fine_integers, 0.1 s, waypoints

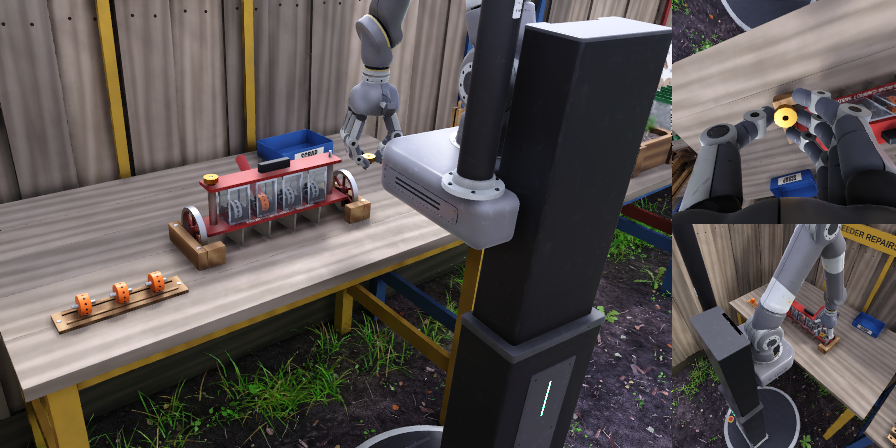R 446 -20 194, 0 0 -100, 29 96 0, 25, tips 0 -23 176, 30 19 177, 0 25 178, -30 14 177. Base. Camera -634 756 719, 74 -48 -47, -52 -85 4
44591,-2028,19397,4574,31063,37,2524,0,-2341,17569,3034,1876,17724,0,2514,17837,-3034,1427,17706,0,0,0

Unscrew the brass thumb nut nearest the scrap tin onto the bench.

42569,-2877,17250,10493,29603,44,1063,0,-1870,17437,3034,1903,17731,0,1850,17638,-3034,1590,17747,-2,0,6
